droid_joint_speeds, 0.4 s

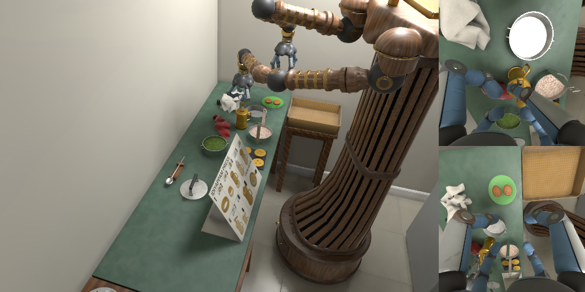R joints -10 106 111 139 -85 -64 119, 329 -528 307, 0 0 -100, -40 91 0, 83, tips 0 -51 179, 51 0 179, 0 51 179, -51 0 179. L joints -27 70 -81 49 69 -84 95, 581 -376 178, -1 1 -100, -95 -32 0, 12, tips 0 -2 177, 35 0 132, 0 -34 132, -34 0 132. Torso joints 511. Base. Camera 685 1341 1246, 1 -76 -65, -100 -3 1

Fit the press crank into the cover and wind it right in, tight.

[0.01, -0.01, 0.01, -0.01, 0.00, 0.00, 0.00, 0.58, 0.000, 0.000, 0.000, 0.000, 0.000, 0.000, 0.000, 0.000, 0.000, 0.000, 0.000, 0.000, 0.43, -0.14, -0.15, 0.85, -0.12, -0.13, 0.36, 0.92, 0.000, 0.002, 0.003, 0.000, 0.000, 0.000, 0.000, 0.000, 0.000, 0.000, 0.000, 0.000, 0.002, 0.000, 0.000, 0.000]
